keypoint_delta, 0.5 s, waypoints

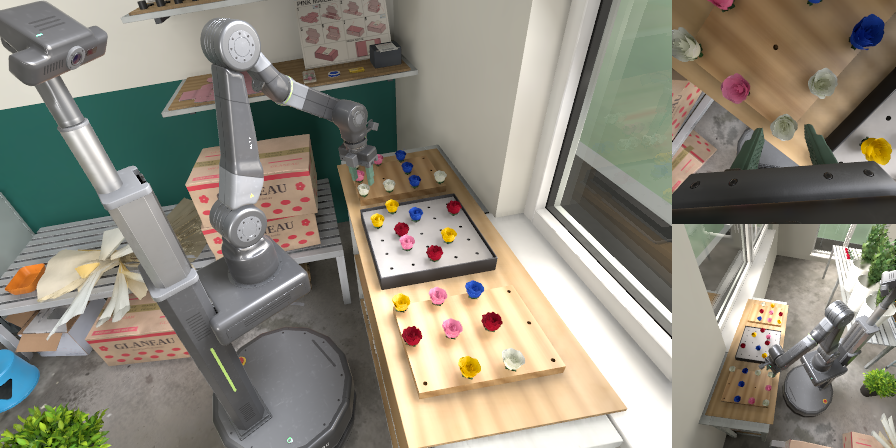R 5 648 1040, 8 99 9, 79 0 -62, 52. Base. Camera 751, -8 62 78, 99 12 0

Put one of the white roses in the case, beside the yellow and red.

R500543499507501495493501506 B500500500
